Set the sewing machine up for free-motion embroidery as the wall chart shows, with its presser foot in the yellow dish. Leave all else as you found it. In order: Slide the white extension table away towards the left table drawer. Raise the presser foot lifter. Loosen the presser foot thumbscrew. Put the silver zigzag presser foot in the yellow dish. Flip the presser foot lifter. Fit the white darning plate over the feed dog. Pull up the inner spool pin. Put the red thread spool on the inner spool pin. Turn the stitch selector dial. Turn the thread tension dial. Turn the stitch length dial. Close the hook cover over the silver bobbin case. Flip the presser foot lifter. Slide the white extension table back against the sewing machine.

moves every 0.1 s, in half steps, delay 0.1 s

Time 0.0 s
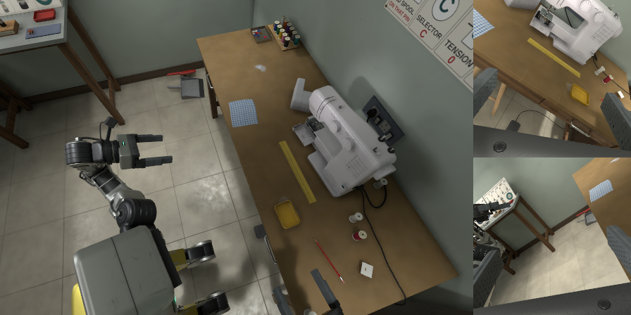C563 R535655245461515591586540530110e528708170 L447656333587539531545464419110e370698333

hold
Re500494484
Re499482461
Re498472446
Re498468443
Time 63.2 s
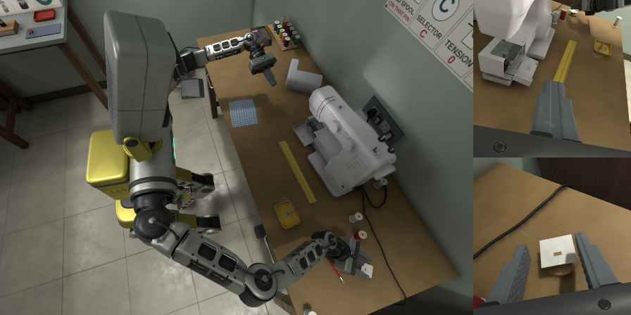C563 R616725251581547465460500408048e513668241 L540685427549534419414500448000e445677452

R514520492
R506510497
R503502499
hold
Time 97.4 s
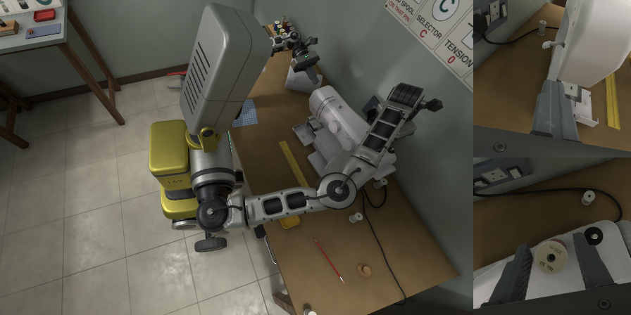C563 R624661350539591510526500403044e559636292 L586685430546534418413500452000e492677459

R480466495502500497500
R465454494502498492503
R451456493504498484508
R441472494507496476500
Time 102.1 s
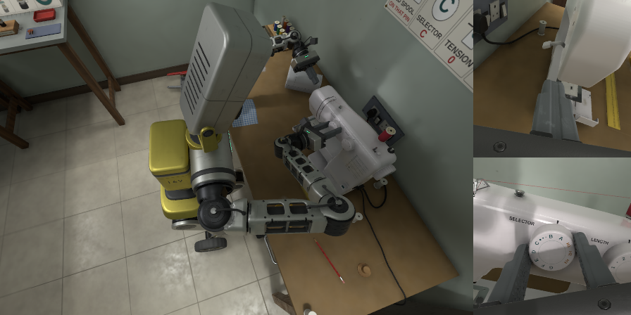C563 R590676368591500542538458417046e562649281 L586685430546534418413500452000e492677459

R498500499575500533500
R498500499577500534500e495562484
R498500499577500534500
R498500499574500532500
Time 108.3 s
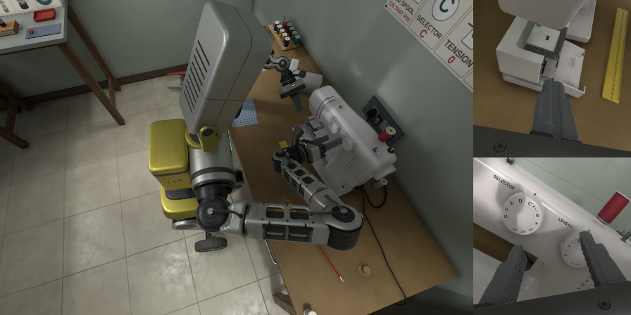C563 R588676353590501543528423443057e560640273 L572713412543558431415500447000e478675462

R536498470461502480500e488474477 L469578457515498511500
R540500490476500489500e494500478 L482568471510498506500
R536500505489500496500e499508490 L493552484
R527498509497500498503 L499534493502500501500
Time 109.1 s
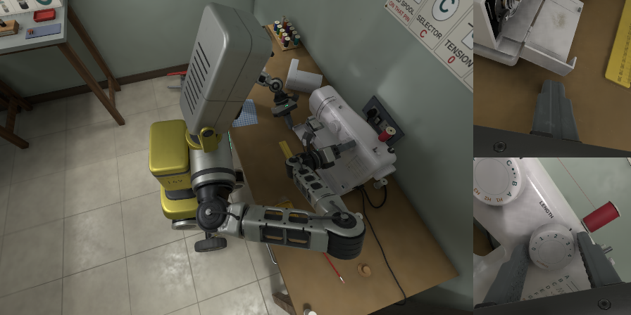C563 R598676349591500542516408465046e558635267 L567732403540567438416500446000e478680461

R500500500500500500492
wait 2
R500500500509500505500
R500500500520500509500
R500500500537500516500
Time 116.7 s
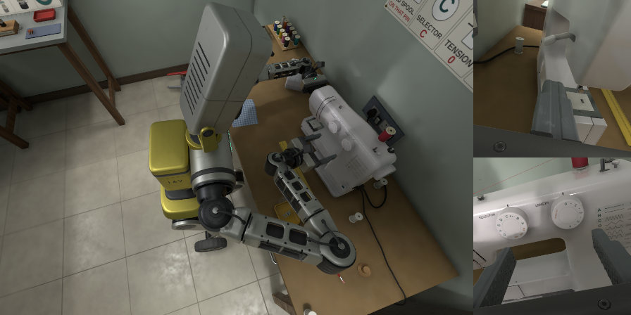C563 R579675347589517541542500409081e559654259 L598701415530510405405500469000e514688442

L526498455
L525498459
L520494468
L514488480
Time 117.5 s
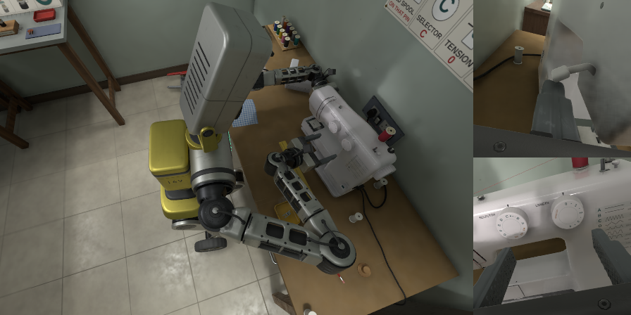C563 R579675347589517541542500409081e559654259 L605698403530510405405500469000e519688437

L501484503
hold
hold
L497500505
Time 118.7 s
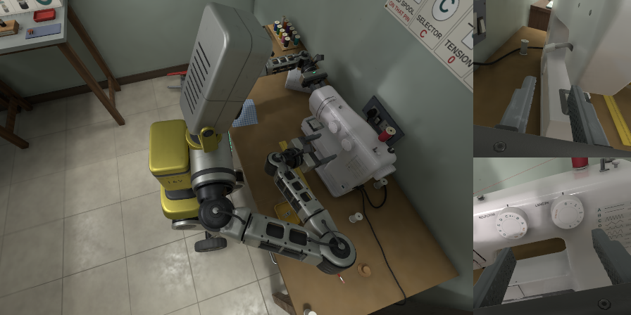C563 R579675347589517541542500409081e559654259 L595695423535513407407500464048e510686446

L456466546508486502519
L468472532505490503500
L478482522503494502500
L489492512
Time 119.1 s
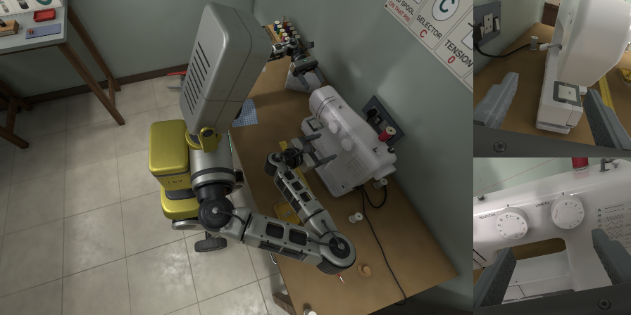C563 R579675347589517541542500409081e559654259 L586688431544519412410500456070e495683455

hold
hold
hold
L502502508500492504500
L503506520499482511500
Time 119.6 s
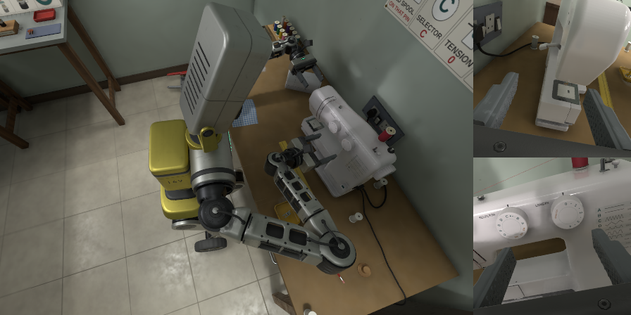C563 R579675347589517541542500409081e559654259 L585688433544519412411500455070e493683456

L502508533499470518500e456482521
L503510543499462522500e447472525
L502512549497458526500
L501514551496456528500
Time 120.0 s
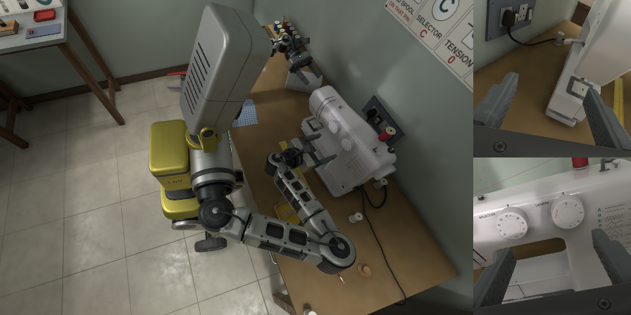C563 R579675347589517541542500409081e559654259 L586690440560526425425488436070e485679460

L501514551499454527500
L500514553499454527500
L500514553499456527500
L499514555497456526500
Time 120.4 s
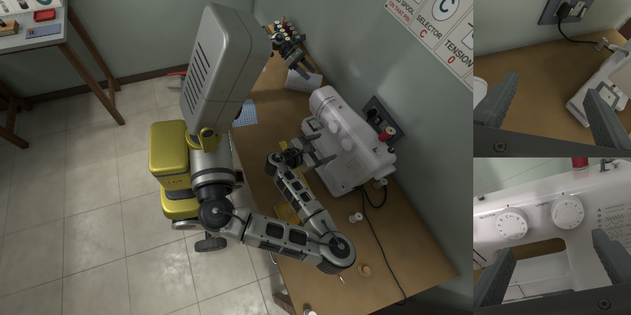C563 R579675347589517541542500409081e559654259 L586693451576538447454474415070e475671464

L497514554497454526500
L495516553498454529503
L495516553498456529500
L495516553498456529500
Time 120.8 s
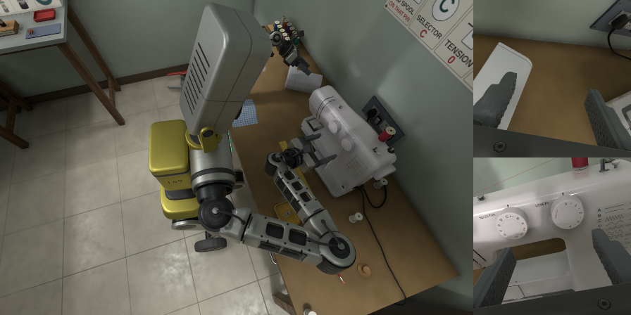C563 R579675347589517541542500409081e559654259 L585696463580554472490466406073e471664465

L493516553498454529500
L493514553498454529500
L493514553497454526500
L490516554497454526500
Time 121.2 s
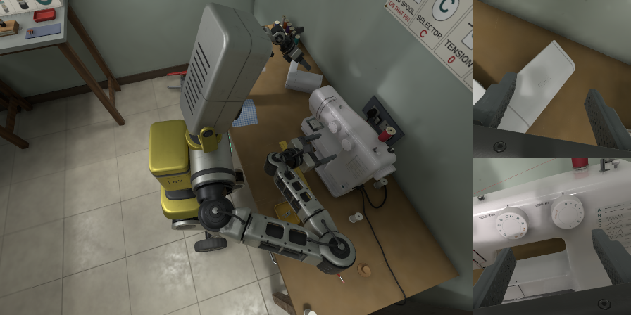C563 R579675347589517541542500409081e559654259 L584699474572569496528466410073e472663465

L488516553498454529500
L489514551498454529500
L490514550499454527500
L488514550499454527500
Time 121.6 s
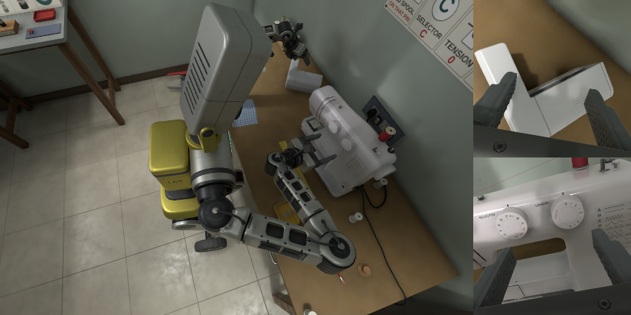C563 R579675347589517541542500409081e559654259 L582702485555582517562474426073e480666464

L486514549498454529500
L487512548498456529500
L488512546499456527500
L488512541500460525500
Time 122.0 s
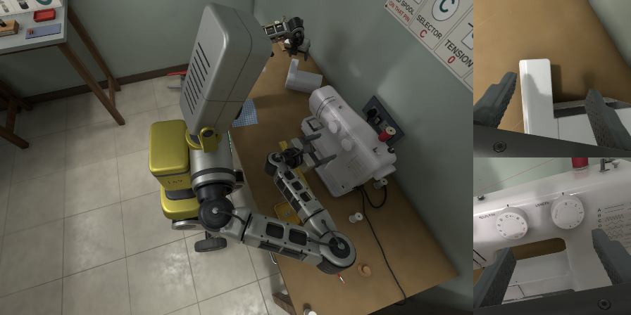C563 R579675347589517541542500409081e559654259 L579705496529591529587488451073e493668461

L489508531500468521500
L491504520499478513500
hold
L500502504501498503500
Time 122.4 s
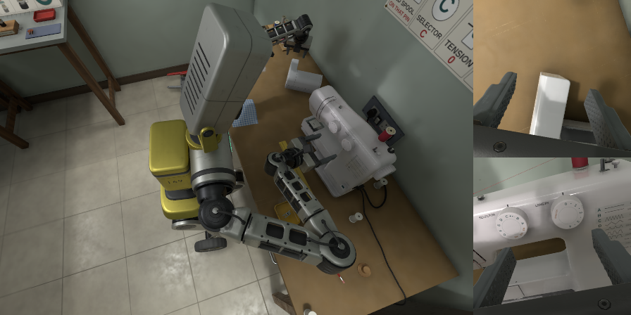C563 R579675347589517541542500409081e559654259 L577707502510594532596499471073e505666456

hold
L500500500500500500500
hold
hold
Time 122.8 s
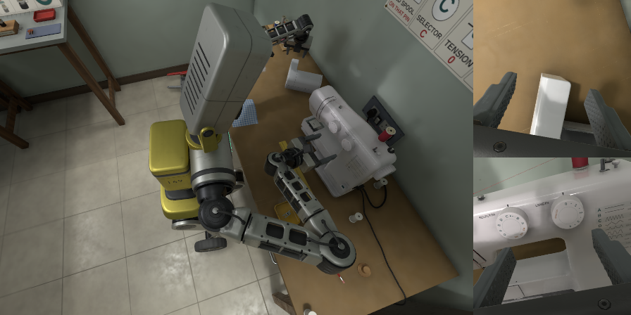C563 R579675347589517541542500409081e559654259 L577707502510594533596500471073e506666456

L501512494
L501526487500498500500
L499540481
L500548479500498500500
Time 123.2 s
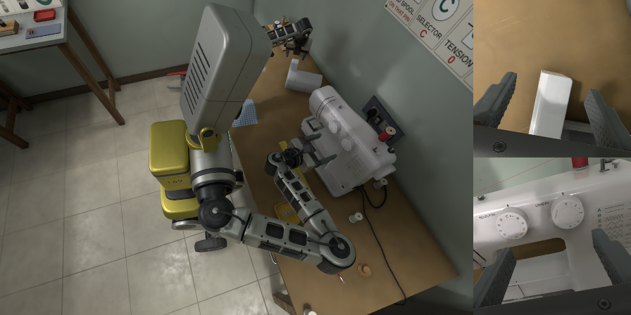C563 R579675347589517541542500409081e559654259 L577710500510594533596500472073e505667456

L501550482
L501546487
L501538494
L499528497
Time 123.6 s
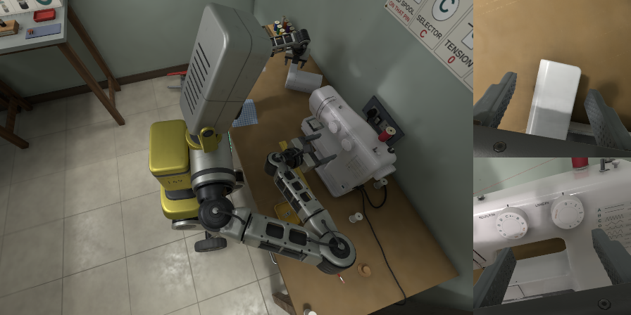C563 R579675347589517541542500409081e559654259 L577720497509594533596500473073e503671456

L500516500
hold
hold
L500500500500500500460
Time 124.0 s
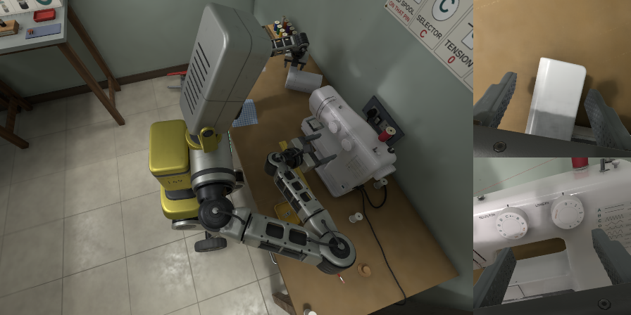C563 R579675347589517541542500409081e559654259 L577723497509594533596500473073e503673456

L500500500500500500460
L500500500500500500460
L500500500500500500462
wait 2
L500490496
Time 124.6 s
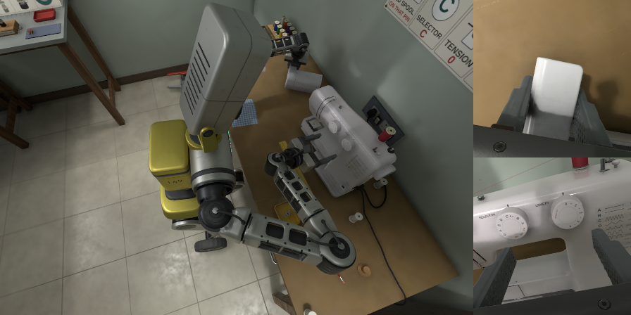C563 R579675347589517541542500409081e559654259 L577723497509594533596500473038e503673456

L501480487
L503476467
L505482446
L508490429
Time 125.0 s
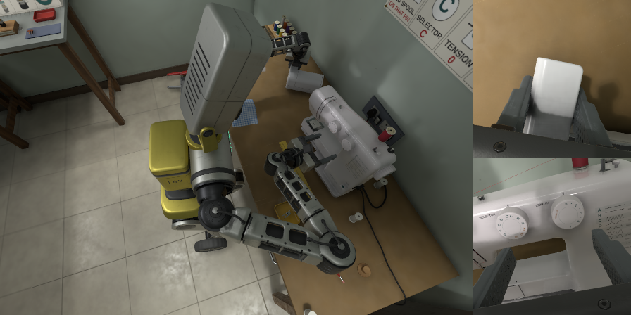C563 R579675347589517541542500409081e559654259 L577720492510594533596500473038e502672456

L508496422
L508500417
L508500417
L508500417
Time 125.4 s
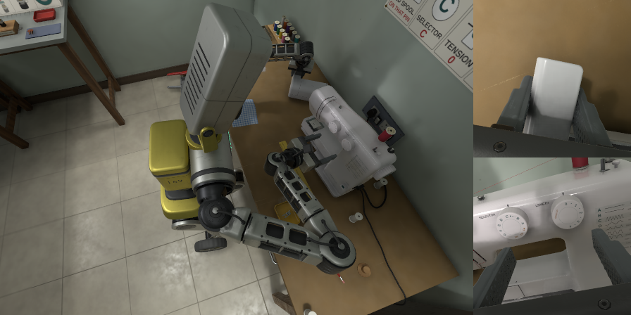C563 R579675347589517541542500409081e559654259 L579719475510594533596500473038e502674456

L507500423
L506508441
L504516461
L503518479
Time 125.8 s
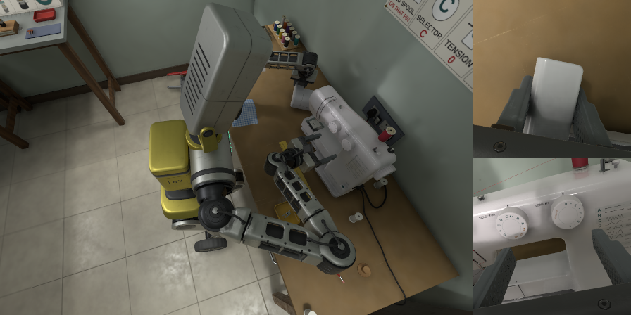C563 R579675347589517541542500409081e559654259 L580721461509594533596500473038e504676454

L501516489
L500510496
hold
hold
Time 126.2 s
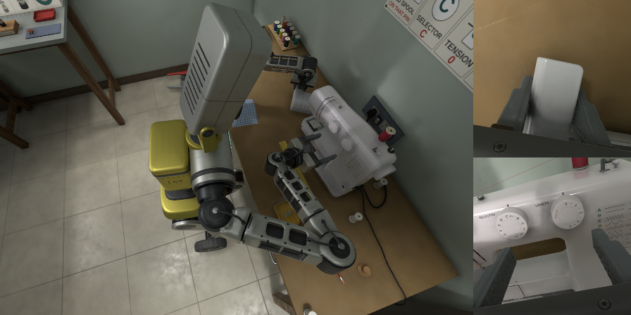C563 R579675347589517541542500409081e559654259 L580723459509594533596500473038e505678453

L501500498500500500536
hold
L500500500
hold
L499494502
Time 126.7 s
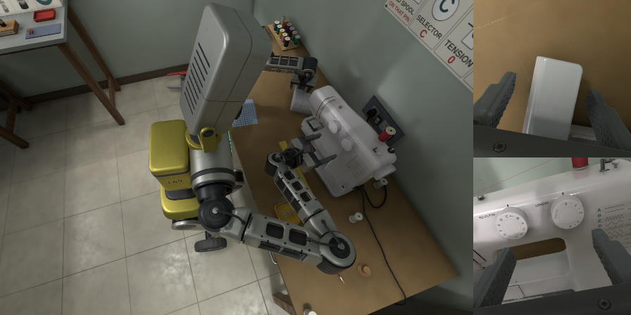C563 R579675347589517541542500409081e559654259 L581723458509594533596500473074e505678453

L500480500
L500460500
L499442497
L498430495
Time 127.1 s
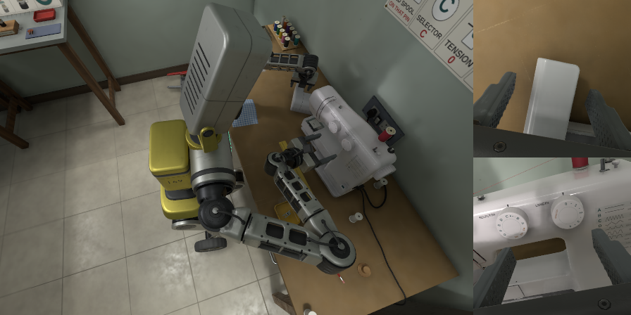C563 R579675347589517541542500409081e559654259 L581719459509594533596500473074e505676454

L499426493
L498434495
L498452495
L499474497
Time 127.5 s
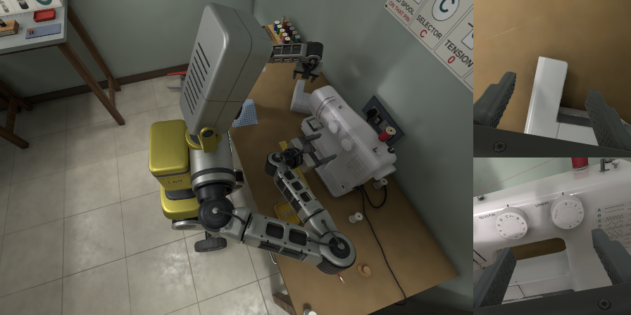C563 R579675347589517541542500409081e559654259 L580704457509594533596500473074e507671454

hold
L500498500
hold
hold
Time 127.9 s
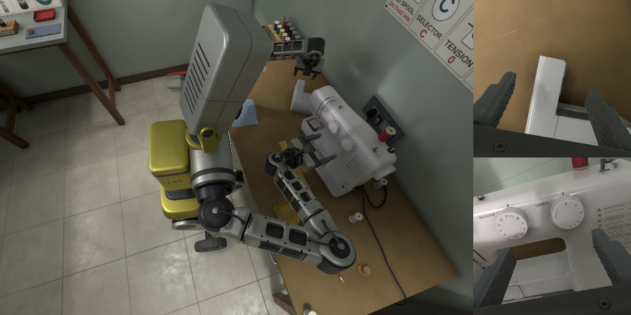C563 R579675347589517541542500409081e559654259 L580701457509594533596500473074e508670454

hold
hold
hold
hold
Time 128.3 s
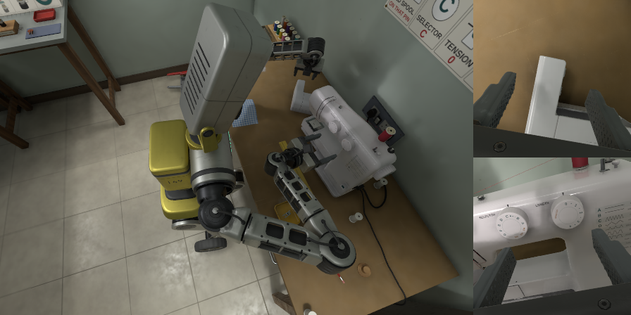C563 R579675347589517541542500409081e559654259 L580701457509594533596500473074e508670454

hold
hold
hold
hold
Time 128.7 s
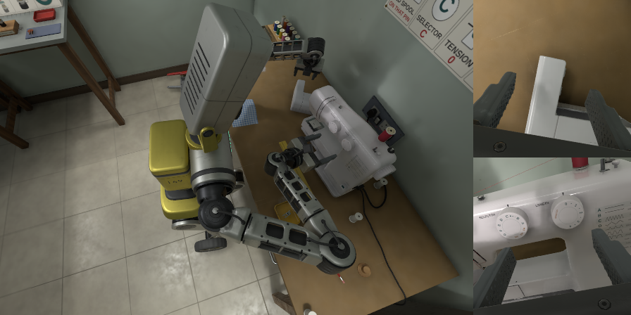C563 R579675347589517541542500409081e559654259 L580701457509594533596500473074e508670454

done
